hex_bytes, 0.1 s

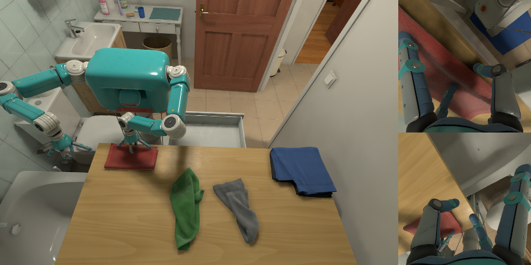R -604 881 456, 3 98 -17, -22 18 96, 31, tips 0 -22 123, 96 0 109, 0 22 123, -96 0 108. L -344 1022 579, 0 97 -22, 2 22 97, 47, tips 0 30 123, 96 0 108, 0 -30 124, -96 0 109. Base. Camera 1881, 4 82 57, 100 -4 0

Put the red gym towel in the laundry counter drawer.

800800800800800800C22800800800800800800800800800800800800800800800800800800B1E8007E47FC8008008008008127FB800800800800800800
